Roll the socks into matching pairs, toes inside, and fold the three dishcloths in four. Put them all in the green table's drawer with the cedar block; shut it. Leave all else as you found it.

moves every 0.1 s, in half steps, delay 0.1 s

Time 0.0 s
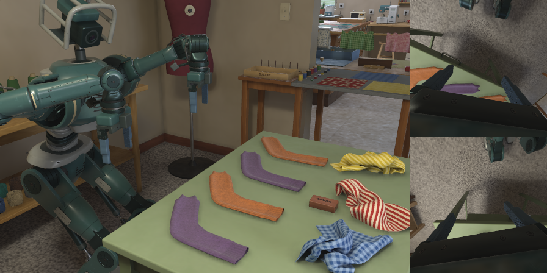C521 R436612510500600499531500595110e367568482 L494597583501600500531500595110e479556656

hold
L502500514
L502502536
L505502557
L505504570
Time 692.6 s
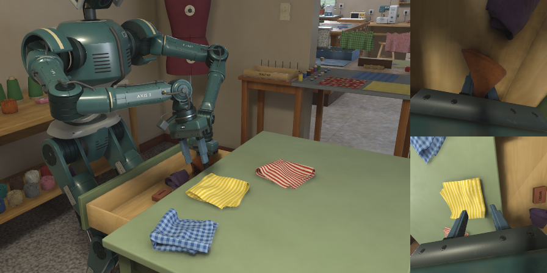C521 R492622515520597487419524553050e411567492 L494670606495600504416493554019e510568661

L473506517
L482502512
L490502507501500502500
hold
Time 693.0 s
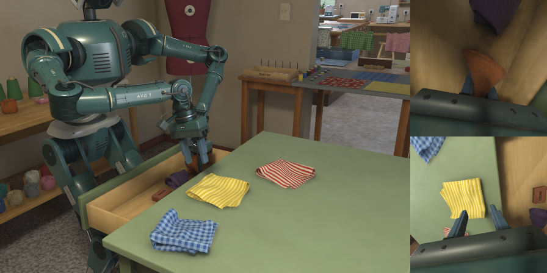C521 R492622515520597487419524553050e411567492 L489671609494600504416493554019e510569663

L500500500
hold
L500500500500500500531
hold
L500500500
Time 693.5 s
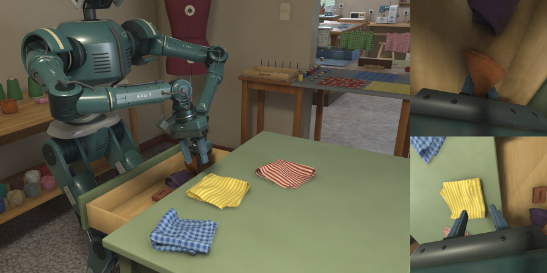C521 R492622515520597487419524553050e411567492 L489671609494600504417493555027e510569662

hold
hold
hold
L500500500500500500540
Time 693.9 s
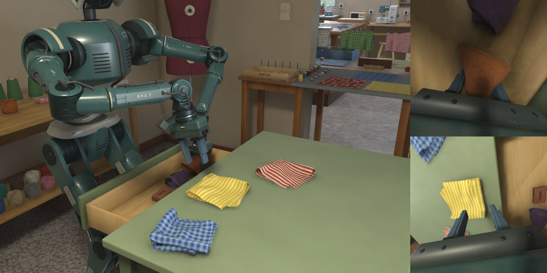C521 R492622515520597487419524553050e411567492 L489671609494600504417493555050e510569662

hold
hold
hold
hold
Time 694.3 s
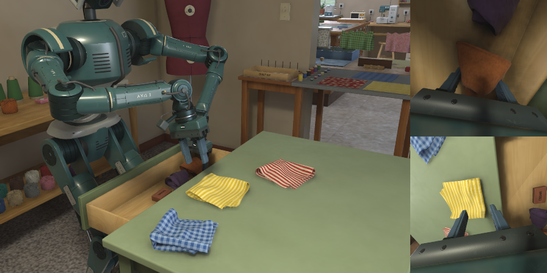C521 R492622515520597487419524553050e411567492 L489671609494600504417493555078e510569662

hold
hold
hold
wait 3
L502482499
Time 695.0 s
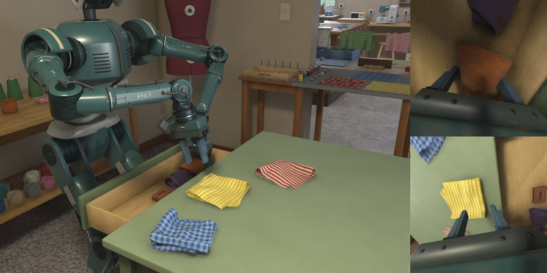C521 R492622515520597487419524553050e411567492 L489671609494600504417493555090e510569662

L503464498
L503448498
L503442498
L505436497
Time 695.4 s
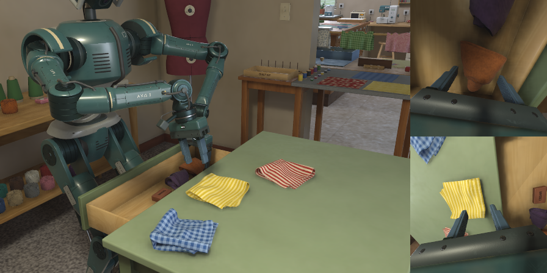C521 R492622515520597487419524553050e411567492 L490661609494600504417493555090e511563666

L505434497e504460517
L505434497e503460515
L507438496500500500497e501462513
L512438490498502497500
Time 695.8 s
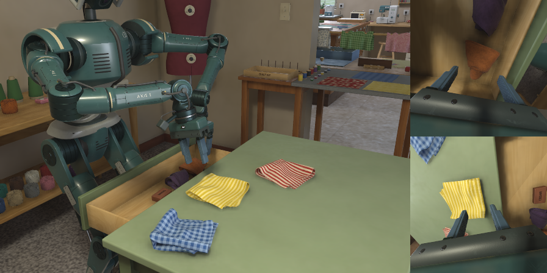C521 R492622515520597487419524553050e411567492 L491647608494600504416493555087e511555669

L520438483497504495497
L530438473496506493500
L539438465496506493497
L547440458496506493500
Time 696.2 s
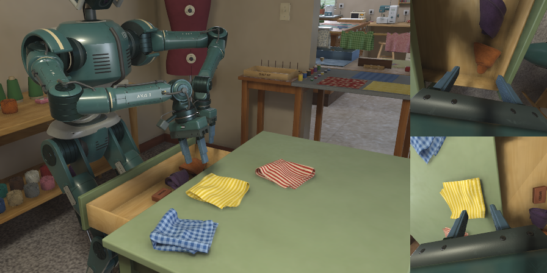C521 R492622515520597487419524553050e411567492 L497634603499600501418499558081e511549670

R500502500 L551446453496506493497
R502510499503500505500 L552456452496506493500
R503522498505500508500 L551466453496506493497
R507536496507500510500 L552478452497506495500e504488466
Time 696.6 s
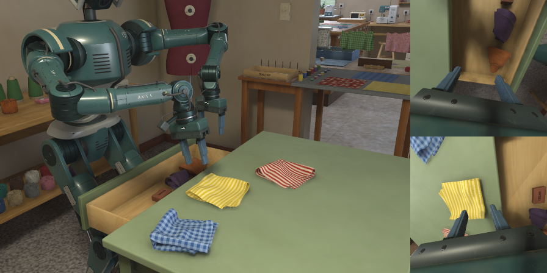C521 R492624514517598489418521553050e412567493 L507624593503600498421504561075e512545665

R508546495507500510497 L555486448497508495497e504492459
R508548495507500510500 L560490445496508498500e503496457
R506546498507500510500 L562492441496508498497
R505534497504500507500 L565492439496510498500
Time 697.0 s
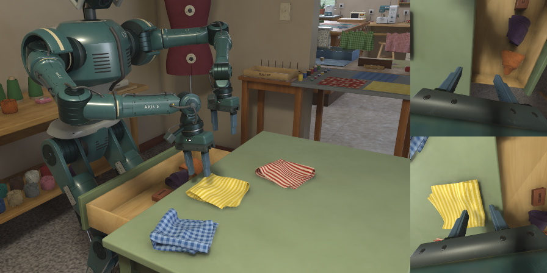C521 R494633514510599493417512554047e416571497 L520621582505600495425507565069e513544656

R503528498 L562494441497510495497
R501526497 L556494447497508495500
R500522500 L548494452496508498497
R502516499 L538496466496508498500
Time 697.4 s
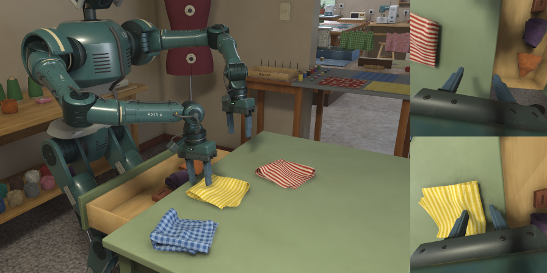C521 R494639513508599494417510554047e417573498 L532620570507600493429510570063e512546645

R503510501 L524498478496508498497
R500506500 L511500491498506497500
L504500495499502498497
L500500500
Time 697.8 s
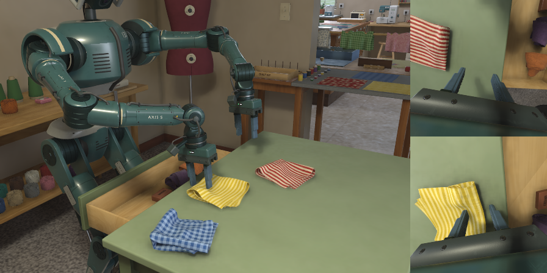C521 R494640513508599494417510554047e417574499 L535619567508599491433512573057e512547643

L500500500500500500497
hold
R502502499
R503504498500500500460
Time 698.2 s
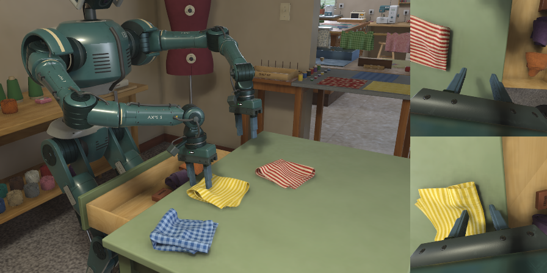C521 R494640513509599494417510554047e417574499 L535619567508599491433512573054e512547643

R504504500500500500460
R502500499500500500460
R500500500500500500463
hold
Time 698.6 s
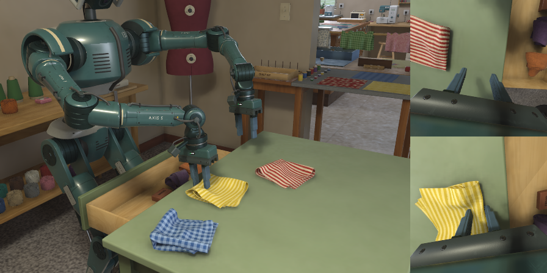C521 R495641513508599494417510554019e417574499 L535619567508599491433512573054e512547643

hold
hold
hold
hold
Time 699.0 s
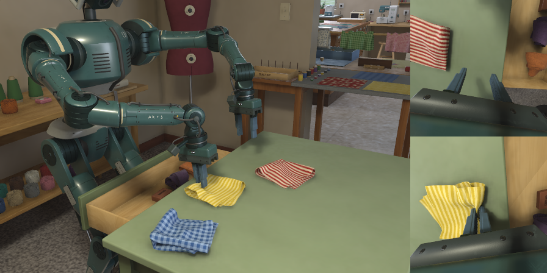C521 R495640513509599494417511554007e417574499 L535619567508599491433512573054e512547643

hold
R501496497500500500500 L502500503
R502484496499500498500 L505500504
R505472497e500480493 L509498506
R508464497498500497500 L509498506
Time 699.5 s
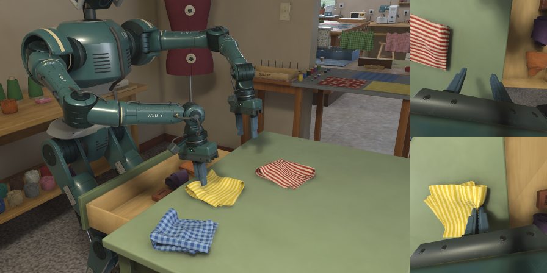C521 R495637512510599494417512554003e417572498 L536619568508599491433512573054e512547643

R509458496 L510496508
R508456497498500497500 L511498510
R509446496498500497500 L512498511
R511440498497500495500 L512498511
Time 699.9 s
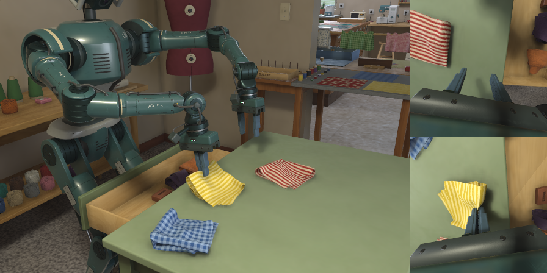C521 R497628512512599492417515554003e418568497 L538619570508599491433512573054e512547645

R512432500497500495500 L512496511
R513432501497500495500 L512496511
R514440503497500495500 L512496511
R513454508497500495500 L512498511
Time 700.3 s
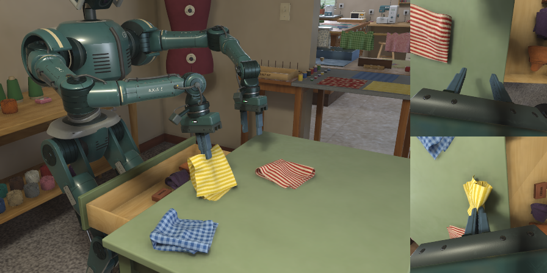C521 R500614512516598490418519553003e419562496 L541618573508599491433512573054e512547647

R511470517497500495500 L512498511
R510482527497500495500 L511498510
R510492541497500495500 L511498510
R511494550497500495500e518490512 L511498510
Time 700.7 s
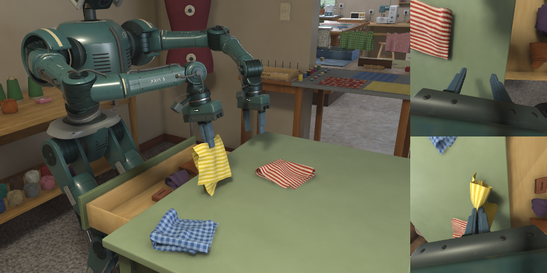C521 R502609517519597487418523553003e421561498 L543618575508599491433512573054e513547648

R511494557497500495500e520494516 L511498510
R510492560497500495500e522498519 L509498506
R508496557497500495500e522498519 L506498506
R508498549497500495500e518498517 L505498504
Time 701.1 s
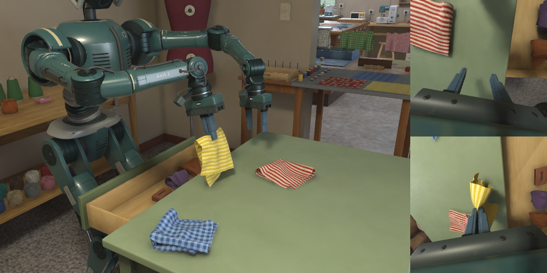C521 R504608529523596485419528552003e425559501 L545617576508599491433512573054e513547649

R506498539497500495500 L505498504
R505498526498500497500
R501498513
R499498503499500498500
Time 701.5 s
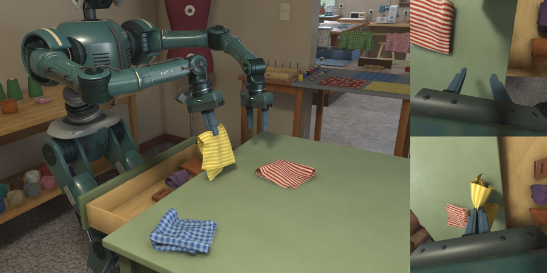C521 R505608535525595483420530552003e428559504 L546617577508599491433512573054e513546649

hold
hold
hold
hold
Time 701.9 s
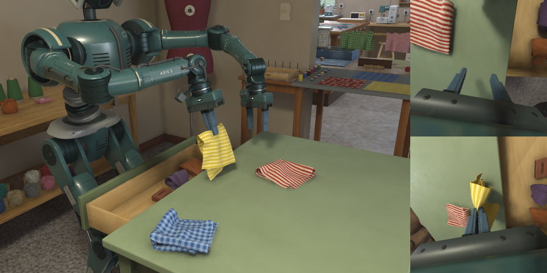C521 R505607535526595483420531552003e428559504 L546617577508599491433512573054e513546649

hold
hold
hold
hold
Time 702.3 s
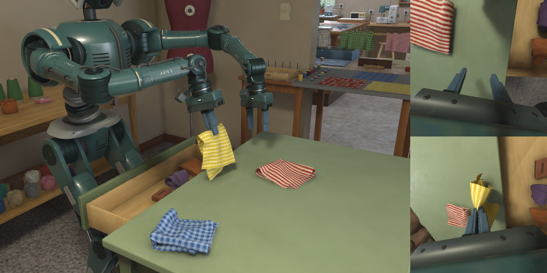C521 R505607535526595483420531552003e428559504 L546617577508599491433512573054e513546649

hold
hold
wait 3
R517498486501500502500
R534496471502500503500
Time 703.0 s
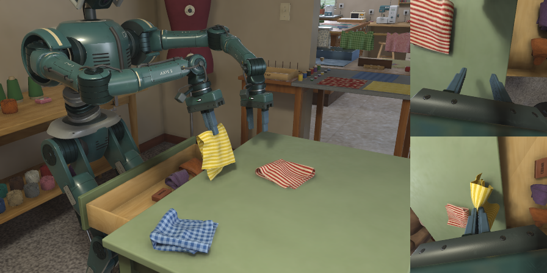C521 R506607534525595483420530552003e428559504 L545617577508599491433512573054e513546649

R547492458
R552492452501500502500
R554492451502500503500
R551492453502500503500
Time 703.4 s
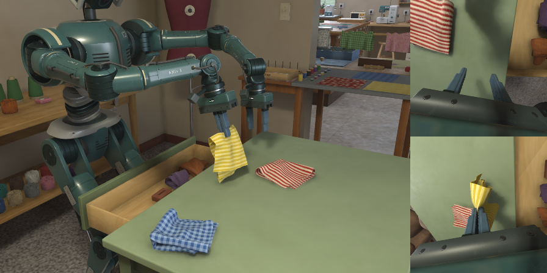C521 R517606525522596485419527553003e433557509 L546617577508599491433512573054e513546649

R541492464501500502500
R527496475501500502500
R512504490500500500500
R498512501498500497500
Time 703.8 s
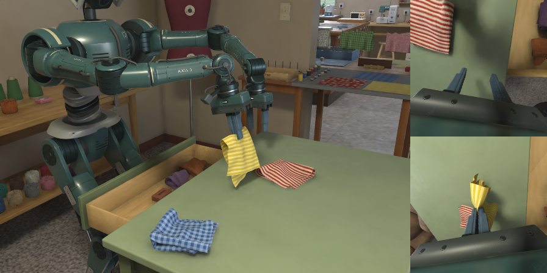C521 R523605519520597486419524553003e437556515 L546617577508599491433512573054e513546649

R487518506497500495500
R484522508497500495500
R476522515497500495500
R469522522496500493500
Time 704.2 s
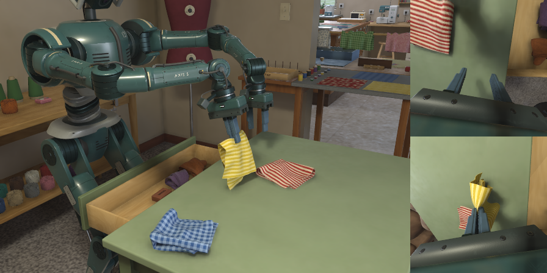C521 R520610521524596484420529552003e434559510 L546617577508599491433512573054e513546649

R460520526496500493500e468512466
R452520529496500493500e469512467
R451522532496500493500e470516472
R451526532496500493500e473516477
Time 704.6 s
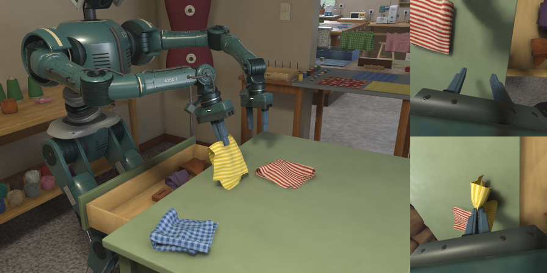C521 R510614527529594481421535551003e427562503 L546617577508599491433512573054e513547649

R456528528496500493500 L500500500
R460534526496500493500
R461538525495500492500
R463540524495500492500
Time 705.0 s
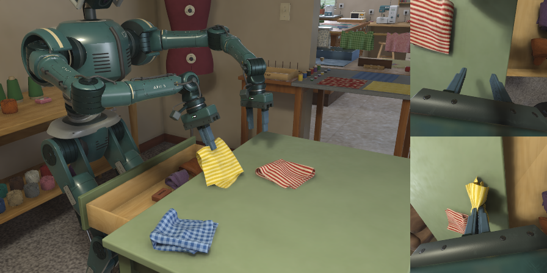C521 R501621533535591477424542550003e422567500 L546617577508599491433512573054e513547649

R465538523495500492500
R468540521494500494500
R471538518494500494500
R470540520497500495500
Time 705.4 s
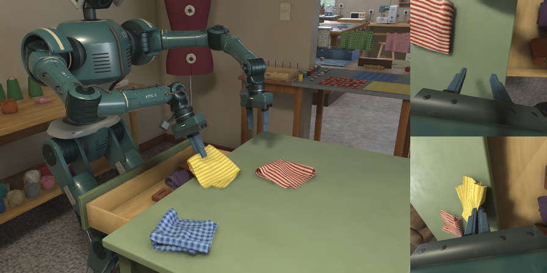C521 R495629538540588474426547548003e419572499 L546617577508599491433512573054e513547649

R473540517497500495500
R475538516497500495500
R482530512497500495500
R487520506497500495500
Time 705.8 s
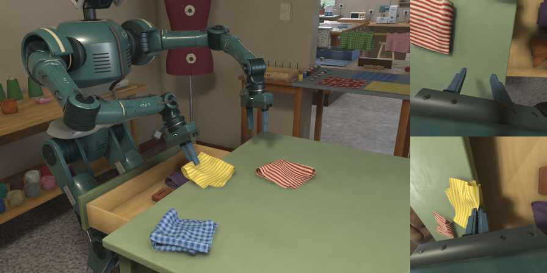C521 R489636541543586472428551547003e417577500 L546617577508599491433512573054e513546649

R495510503
hold
R500500500
hold
R500500500499500498527
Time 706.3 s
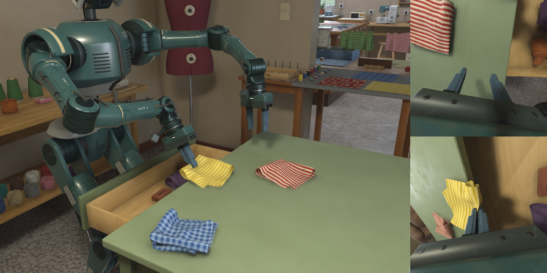C521 R489638541544585472429553546003e416578500 L546617577508599491433512573054e513546649

hold
hold
hold
hold
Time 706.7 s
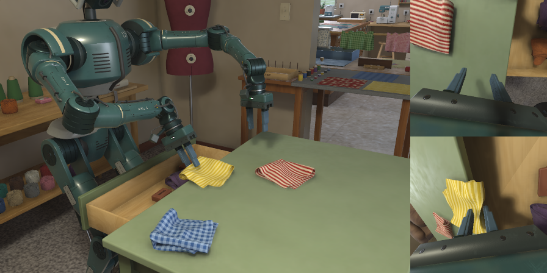C521 R489638541545585471429553546030e416578500 L546617577508599491433512573054e513546649

hold
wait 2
R492482503e504484495
R485464507e502480492
R483456511e503480493
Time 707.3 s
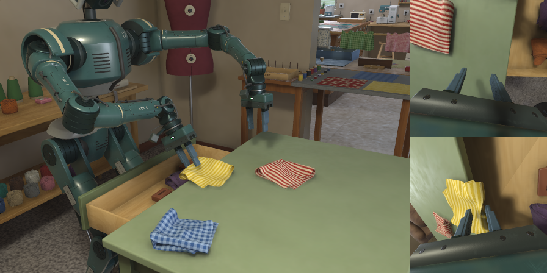C521 R488635542545584471429554546030e417576499 L546617577508599491433512573054e513547649

R487462509501502502500
R493472500509512506500
R500480488515522512500
R505486475519526514500
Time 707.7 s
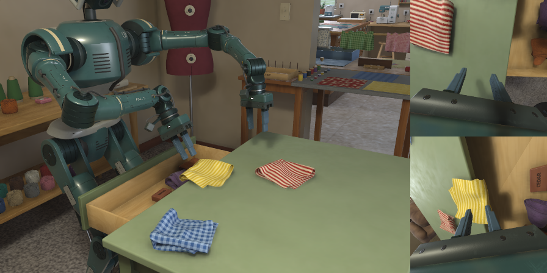C521 R485628543541587472430550552030e417573498 L545617577508599491433512573054e513547649

R512488464521528515500
R516490451521528515500
R519490445519528514500
R521492441519528514500
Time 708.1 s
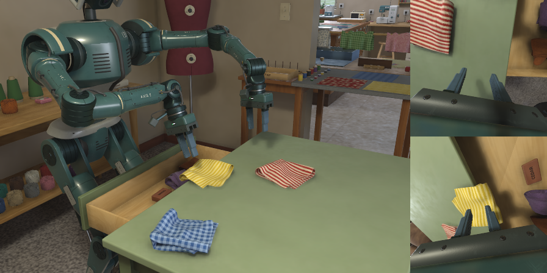C521 R488626534526594479438533572030e416572497 L546617577508599491433512573054e513547649

R521492441520528513500
R521492441520526513500
R521494444519526514500
R519496452519528514500
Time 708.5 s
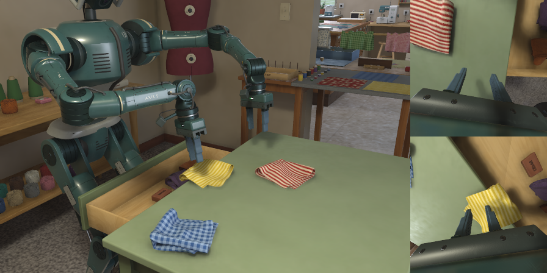C521 R492624522512599489452516586030e417570497 L545617577508599491433512573054e513547649

R515496461519528514500
R510496472520526513500
R505496482519524511500
R503500493512516507500
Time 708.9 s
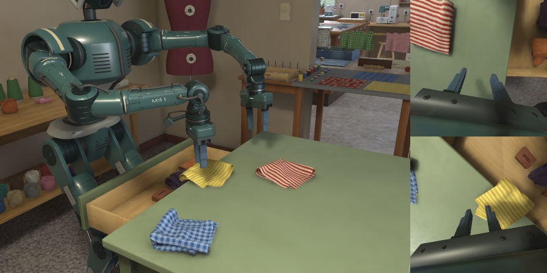C521 R495624514501600502469498595030e421570500 L546617577508599491433512573054e513547649

R501500497
hold
hold
hold
R500508504497488499500
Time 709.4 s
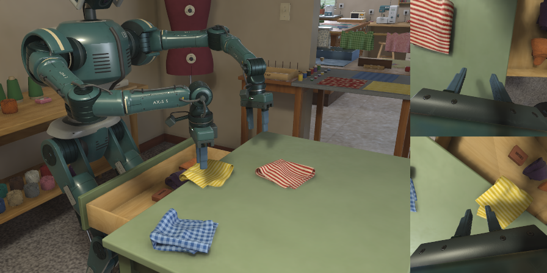C521 R495623514499600505474495596030e421570500 L546617577508599491433512573054e513547649

R500518512497474499500
R498526518497468499500
R497528521496468498500
R497530521496468498500
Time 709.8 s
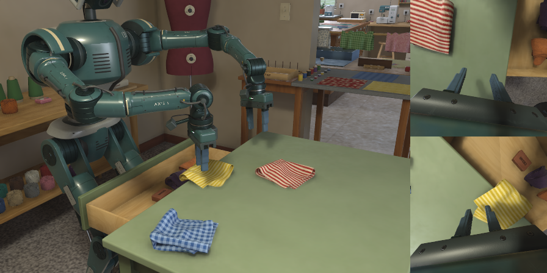C521 R495627516499600503457496590030e421572501 L546617577508599491433512573054e513547649

R498530518496468498500
R500530514496468498500
R500526512496470498500e501502502
R498526508497482499500
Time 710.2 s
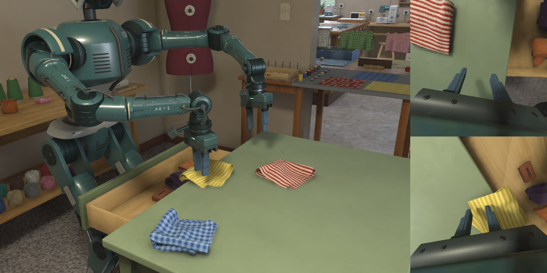C521 R495633520500600501437499578030e422574502 L546617577508599491433512573054e513547649

R498522504
R499522503
R501520502
R501516502
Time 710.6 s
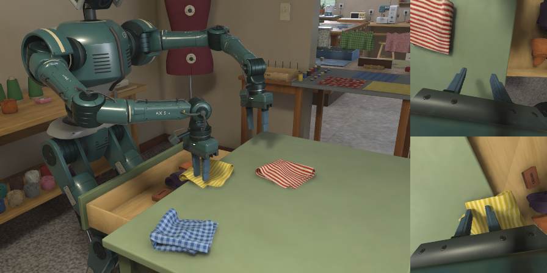C521 R494638521500600500433500575030e422575503 L545617577508599491433512573054e513547649

R500510500
R500506500
R500502500500500500497
R500500500500500500508
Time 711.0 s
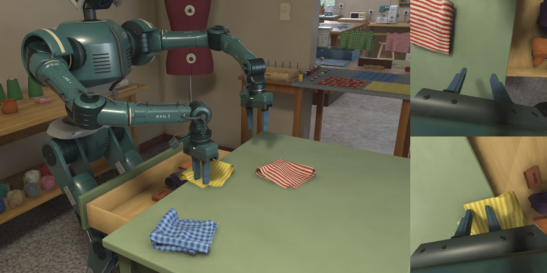C521 R494640521500600500433500575030e422576503 L546617577508599491433512573054e513547649

R500500500500500500490
R500500500
R500500500500500500506
hold
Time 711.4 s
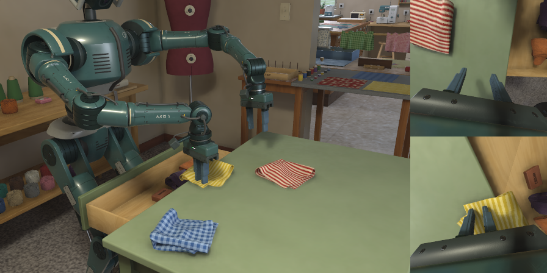C521 R494640521500600500433500575019e422576503 L546617577508599491433512573054e513547649

hold
hold
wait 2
R500504500
R500506500500500500490
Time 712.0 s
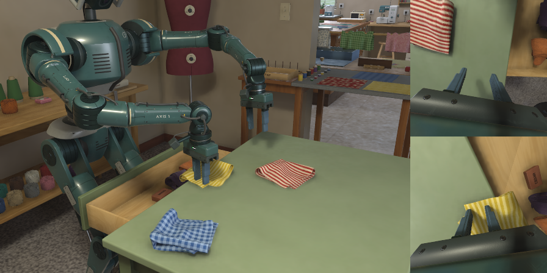C521 R494640521500600500433500575029e422576503 L546617577508599491433512573054e513547649

R498504501500500500490
R498504501500500500490
R500504500500500500490
R500504500500500500490
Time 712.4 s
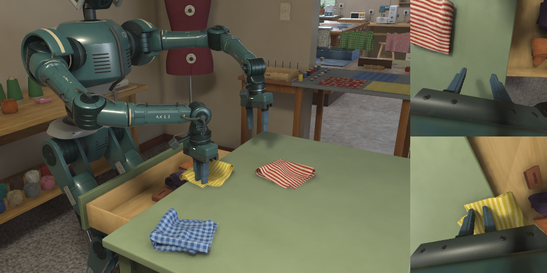C521 R494641521500600500433500575011e422576503 L545617577508599491433512573054e513547649

R500504500500500500495
hold
hold
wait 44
R506502498500496500500
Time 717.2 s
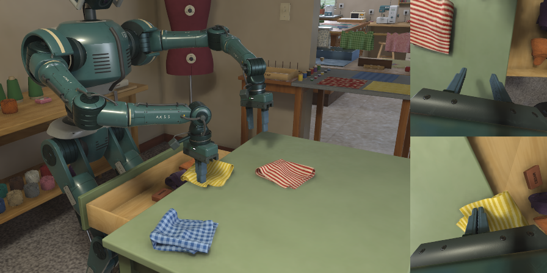C521 R494641521500600500433500575002e422576503 L545617577508599491433512573054e513547649

R513502499500490500500
R521502499500488500500
R522502498500488500500
R524502496499490498500
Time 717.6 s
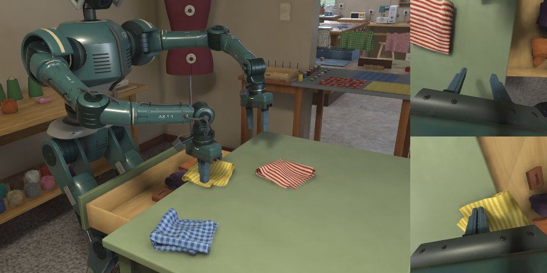C521 R498641521500600500428499569002e425576506 L545617577508599491433512573054e513547649

R524502496499490498500
R519502500499490498500
R513502499500490500500
hold
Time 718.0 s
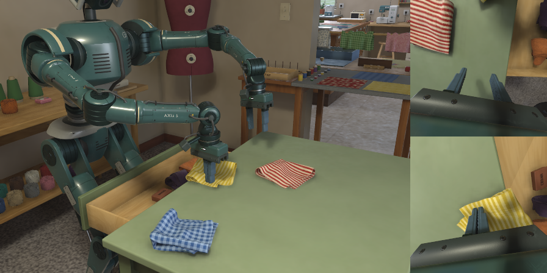C521 R501641521500600500423500564002e428575509 L545617577508599491433512573054e513547649

hold
hold
R502494499500510500500
R505486497503520501529
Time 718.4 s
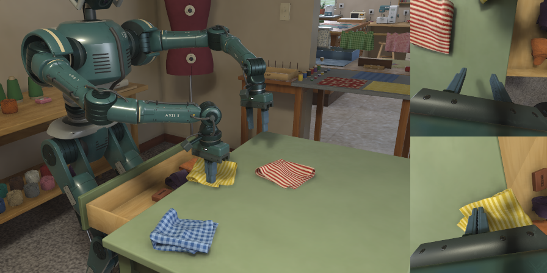C521 R502640521500600500424500565001e428575509 L545617577508599491433512573054e513547649

R507480496506526501500
R506482494507526503500
R506490491505526504500
R510496486505528504500
